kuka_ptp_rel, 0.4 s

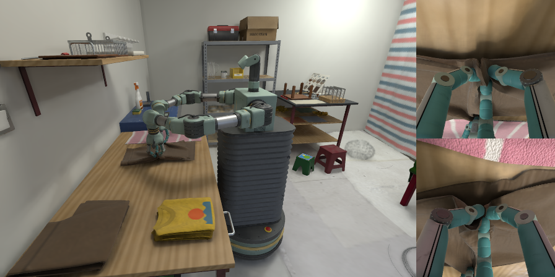R joints 89 21 -93 69 -114 99 41, 594 -102 816, -4 12 -99, -91 40 9, 3, tips 0 -10 143, 5 4 142, -11 3 143. L joints 88 20 -89 67 -118 100 49, 612 98 828, 1 -14 -99, 84 54 -7, 7, tips 0 12 144, 6 -8 143, -11 -5 143. Torso joints 252. Base. Camera 436 1184 1379, -10 -91 -39, -99 12 -1

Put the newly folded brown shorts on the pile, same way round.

R: PTP_REL {A1 0.27, A2 -0.06, A3 -0.01, A4 -0.02, A5 0.10, A6 0.22, A7 -0.06}
R: GRIP(32.1)
R: SET_thumb({thumb_x 0.0, thumb_y -27.0, thumb_z 10.4})
R: SET_index({index_x 31.2, index_y 17.1, index_z 14.5})
R: SET_middle({middle_x -29.0, middle_y 17.9, middle_z 15.0})
L: GRIP(10.8)
